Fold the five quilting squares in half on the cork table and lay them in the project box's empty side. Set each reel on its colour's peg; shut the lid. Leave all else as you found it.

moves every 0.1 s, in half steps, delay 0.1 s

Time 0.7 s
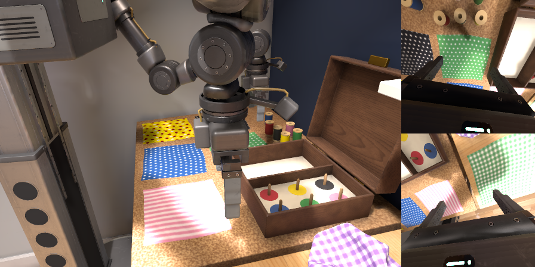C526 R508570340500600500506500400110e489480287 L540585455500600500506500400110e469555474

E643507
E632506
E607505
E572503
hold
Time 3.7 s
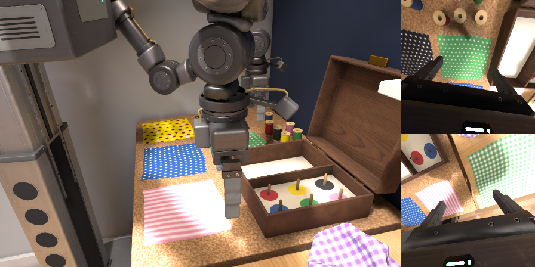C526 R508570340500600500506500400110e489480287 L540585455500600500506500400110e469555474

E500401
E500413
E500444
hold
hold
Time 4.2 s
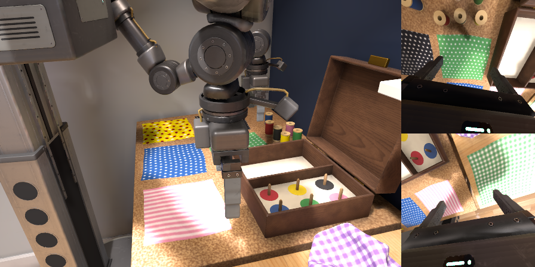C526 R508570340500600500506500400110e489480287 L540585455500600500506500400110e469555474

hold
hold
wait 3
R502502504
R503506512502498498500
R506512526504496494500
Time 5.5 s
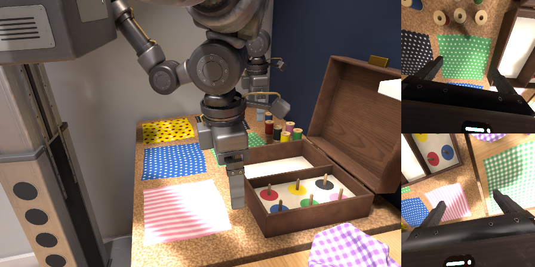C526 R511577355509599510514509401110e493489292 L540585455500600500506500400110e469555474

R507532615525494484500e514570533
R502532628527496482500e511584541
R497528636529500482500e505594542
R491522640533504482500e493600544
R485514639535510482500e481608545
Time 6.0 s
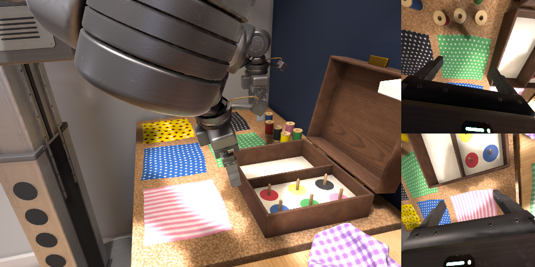C526 R512584385522592531518528406110e496509302 L540585455500600500506500400110e469555474

R481508637535518484500e473614548
R480500629535524486500e459618551
R478496619535532490500e444620555
R478494601532538496500e430620554
R477494581528544502500e418616555
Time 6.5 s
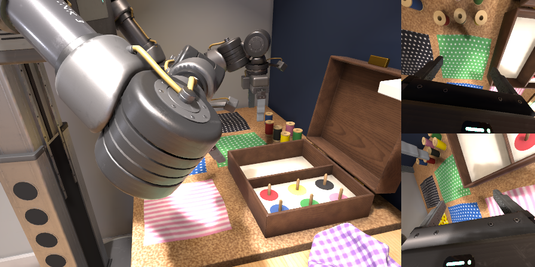C526 R507585413537580548505549413110e489530312 L540585455500600500506500400110e469555474

R476496559524550506500e404608556
R474502538517554511500e394602557
R471510518511556517500e388592557
R466518500507558522500e384580557
R457524485502558528500e384566553
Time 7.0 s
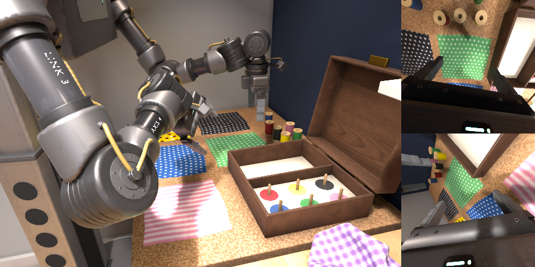C526 R501586423549577541466560428110e468556326 L540585455500600500506500400110e469555474

R449530475500556532500e387552549
R442534466496552534500e395538545
R436538462494546536500
R432536462492542536500
R430534463490536535500
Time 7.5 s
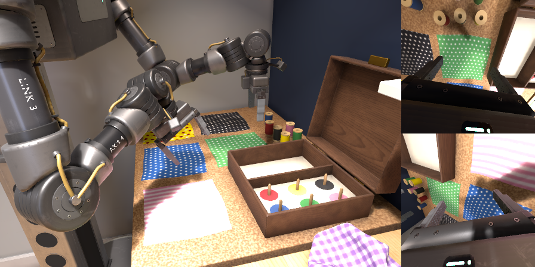C526 R486595416537591518422540453110e435569340 L540585455500600500506500400110e469555474

R432530466490532531500e424508531
R436526470492526530500
R444520474492522526500
R453514481493516520500
R469510486495512514500
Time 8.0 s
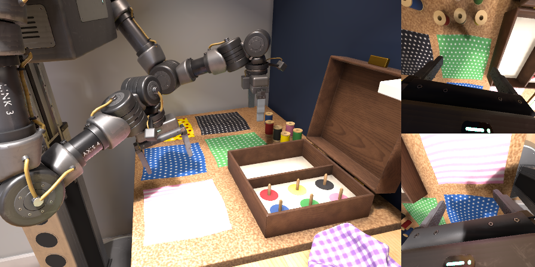C526 R472601409517598505407518469110e419570346 L540585455500600500506500400110e469555474

R482506493497506508500
hold
hold
hold
R498500502500500500496 L498506502500500498496
R494500504500502502485 L494514504500500494486
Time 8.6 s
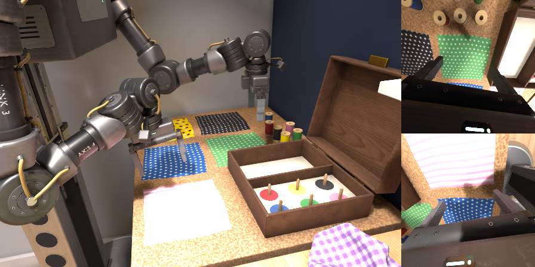C526 R470601408513599504405514471110e418570347 L540585455500600500506500400110e469556474

R487502509 L487530509501502490500
R479504513500504502483 L481542515501502486470
R473506518498504504500 L471556520501504482500
R471506518498504506487 L458558525501508482484
R473506518498504506500 L442550530499514486500
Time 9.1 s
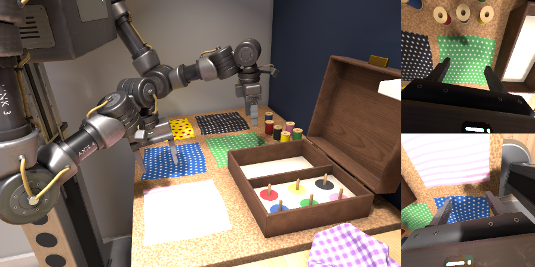C526 R466602410512599503404512474079e418570347 L537593457509600501505500400079e461561478

R477506515500504504492 L430536534499518492491
R483504513500504504500 L422524533500522494500
R485504509500504504494 L418518529500526496492
R488504507 L416516527500530498500
R490504507500502502495 L414514525500532500494
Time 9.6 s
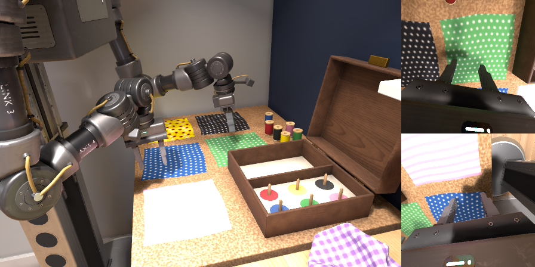C526 R461604414508600502403508477054e417570350 L518602465517599498487500401049e434570484

R492504507500502502500 L413512520500534500500
R492504507500500504496 L413512516500536500497
R490506505500500504500 L413512509500538500500
R488506505500502504496 L414512499500538500497
R488508505 L416514491502538500500
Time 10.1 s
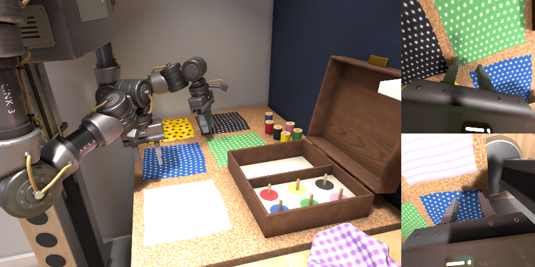C526 R459605415506600502403506477045e416570351 L499604469516598493461500408040e416571480

R488508505 L417514487502538500500
R490508505498500502500 L421514483500536500500
R490508507498500504495 L421514483500536500497
R490510507 L423514483500538502500
R488512505500502502500 L423514485502538502500
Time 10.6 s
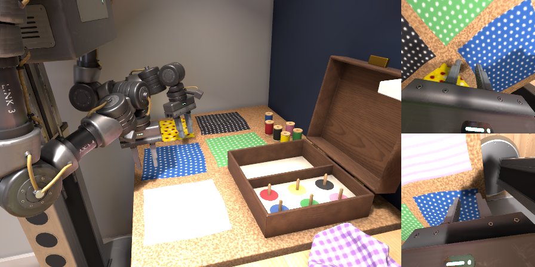C526 R456607417503600500402503479036e416570352 L478608466513598488432500426034e393567475

R488510505500502502500 L427512485502538502500
R490510505500502502497 L427512485502538500500
R490512505 L429510485500538500500
R490512503500500502500 L429510485500538502497
R490512503 L431510486502536502497
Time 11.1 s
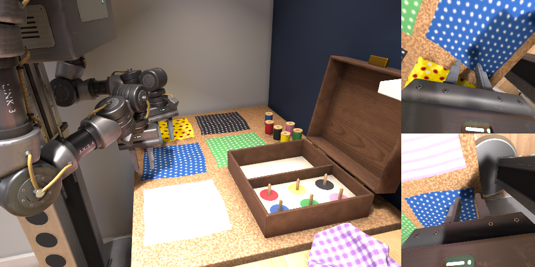C526 R453609418502600500402502480033e415570352 L462610462509599486414501449034e380562475

R492512503500500502500 L435510486504536502500
R492512503500500502500 L443508488502532500500
R494510502 L452506491502526500500
R496506502 L468504492500518500500
R498504500 L480502495500512502500
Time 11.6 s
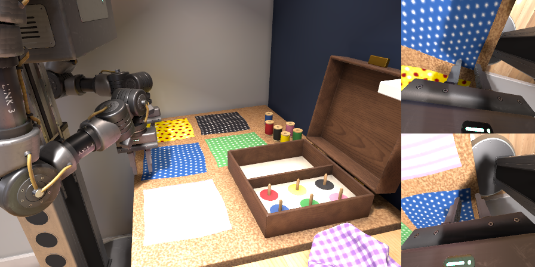C526 R451612419500600500402500480033e415570351 L446612459504599487403501476031e369557484

L492502496500506502500
hold
L500500500
hold
hold
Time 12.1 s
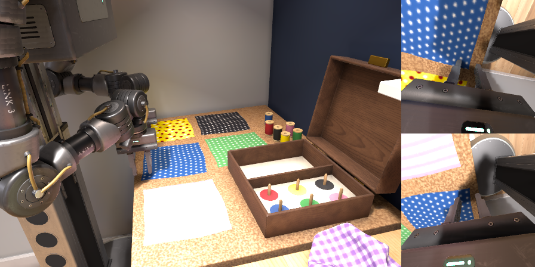C526 R451613419500600500402500480033e415570351 L444613459503599487402500480031e368557484

R500500498 L502502500502500500500
R502504498 L504504498504500500500
R506508496 L508508499508500501500
R508512497 L510512499510500503500
R506514496 L508516501508500503500
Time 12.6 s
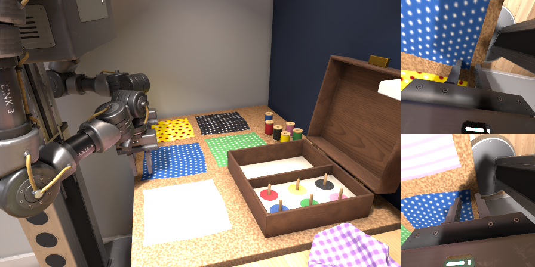C526 R451614418500600500402500480033e415570351 L445614459503599490402501480031e374560491

R502516498 L504516498
R500514498 L500512498502500500500
R500510500 L500508498
hold
hold
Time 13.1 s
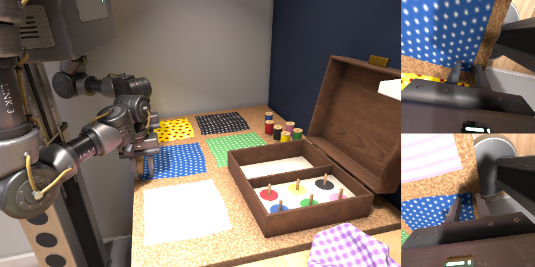C526 R452616418501600500402501480033e416570350 L446616459502600494402501480031e377561495

hold
R500510500500500502500 L500508500
R500512500 L500512500
R500514500
L500512500
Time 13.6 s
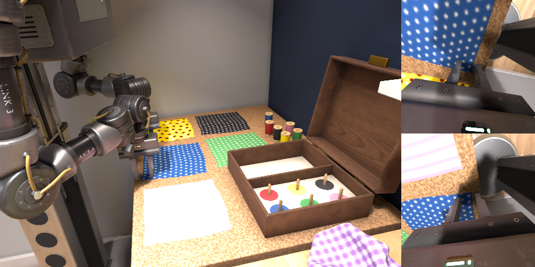C526 R452616418501600500402501480033e416570350 L446616458503600494402501480031e378561497

hold
hold
R500508500 L500508500
R500504500500500502494 L500504500498500504496
R502504500 L502504500
R502504500500500502489 L502504500498500502491
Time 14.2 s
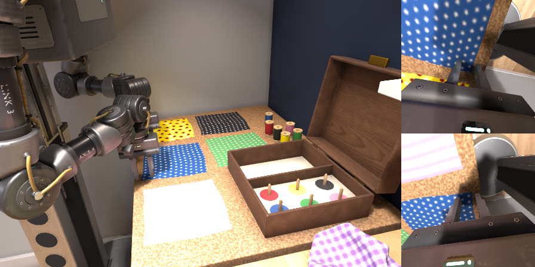C526 R452616418501600500402501480033e416570350 L446616459502600493402500480031e377561494

R502504502 L504504500
R500504500498500502494 L502504500500500500494
R502504500
R502504500500500502494 L502504502500500502495
R504504500
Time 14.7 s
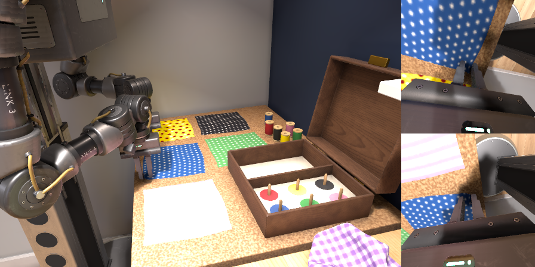C526 R453616418501600500402501480011e416570351 L447616459502600493402501480012e377562494

R502504500500500502497 L502504502500500500496
R504504500 L504504502500500500500
L506504502
R502504500
hold
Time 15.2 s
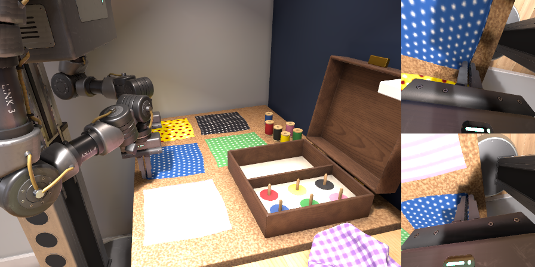C526 R454616418500600500402500480005e416570351 L448616459501600493402500480005e377561492

hold
R502504500500500500495 L504504502500500500495
hold
R504504500
hold
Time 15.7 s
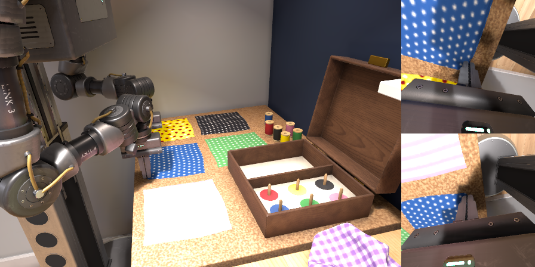C526 R454616418500600500402500480002e416570351 L448616459501600493402500480002e377562491

hold
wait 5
R504500500 L504500502e500500496
R504494500 L504496502e499500490
R508484503 L506484502e497500480
R508474503 L508474503e496498474
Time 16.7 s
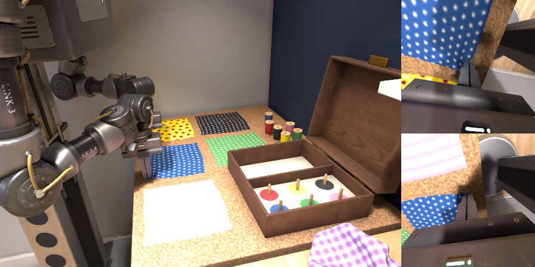C526 R454616418500600500402500480002e416570352 L448616459501600493402500480002e377562491

R514464503 L514464503e500498464
R520460503e496500530 L520460505e509502460
R528460504 L528458506e517506459
R532464506 L534462506e526510462
R538468504 L538470506e534512466
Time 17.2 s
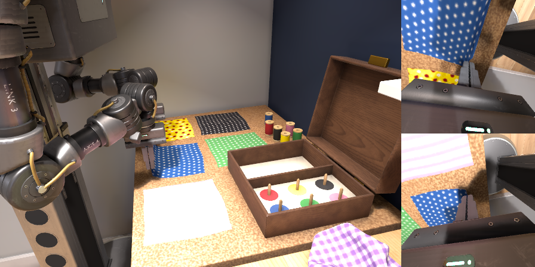C526 R458608419500600501402500480002e415571357 L452608460501600493402500480002e378562482

R544474505 L542476505e542514473
R546484507 L548484507e545516479
R546492507 L548490507e547516483
R544496507 L544496507e543514487
R538498504 L536498506e537510492
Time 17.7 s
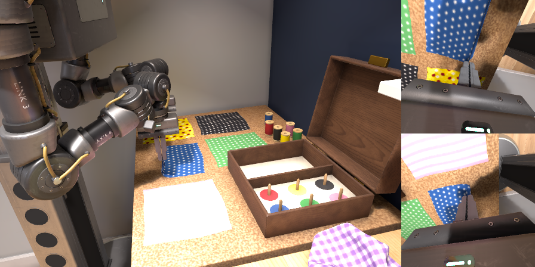C526 R469602421500600500402500480002e421571366 L463602461501600493402500480002e390566474

R524500504 L524500504e524506496
R516500503 L516500503e516504499
Le508502501
hold
hold
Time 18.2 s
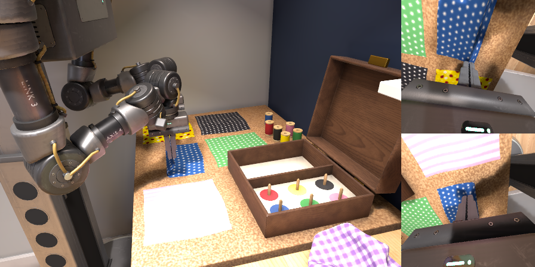C526 R474602422500600500402500480002e424571368 L468602462501600493402500480002e393567474

hold
hold
Re513502487
Re521502479
R502500498e525502478
R506500498e521502485 L504500500
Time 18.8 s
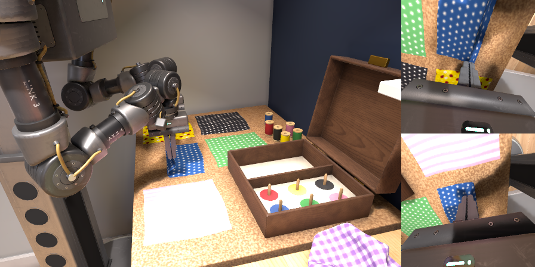C526 R474602422500600500402500480002e426571366 L468602462501600493402500480002e393567474

R510502501e518500495 L510502501
R518504503 L518504501
R526508504500500502500 L526506504
R534512504500500504500 L534510504500500502500
R538516504498500506500 L538516504500500506500
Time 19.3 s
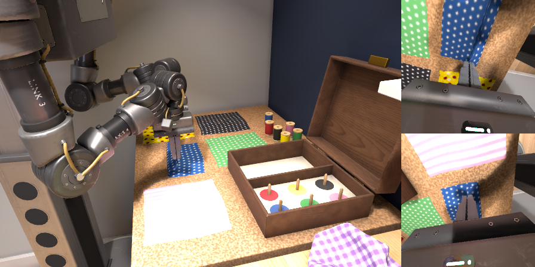C526 R478603422499600500402499480002e430571365 L472603462501600493402500480002e396567473

R540520505498500506500 L540522505499500508500
R540526505497500508500 L538526506499500508500e546508503
R534530506499500510500 L534530506497500510500e543508511
R530532506497500510500 L528532506497500510500
R522530503497500510500 L522530503497500510500
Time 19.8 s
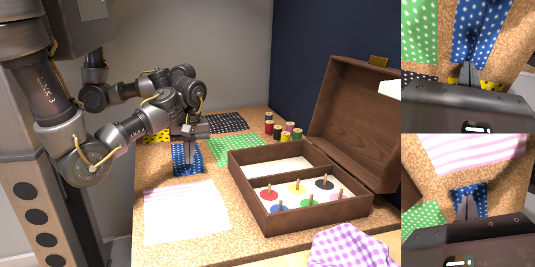C526 R487609423492600499402492480002e434570372 L481609464494599491402492480002e407569473

R516526501497500508500 L516524503499500508500
R510518501500500506500 L510518501500500506500
R506510500500500504511 L506510502500500504511
R504504500 L504504502
R506500502500500500518 L506502502500500502520
